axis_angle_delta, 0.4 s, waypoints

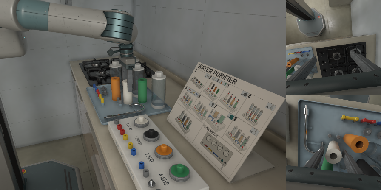R 574 -135 97, 0 0 -100, 1 100 0, 68. L 381 415 452, 0 0 -100, 0 100 0, 128. Base. Camera 239 -1180 532, 34 85 -40, 93 -38 -1

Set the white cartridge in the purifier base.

right position: 0.0 0.0 0.0; rotation: -0.56 -0.83 0.03 0.4; gripper: 4.2
left position: 0.0 0.0 0.0; rotation: 0.71 -0.71 0.00 0.1
base: 0.0 0.0 0.0
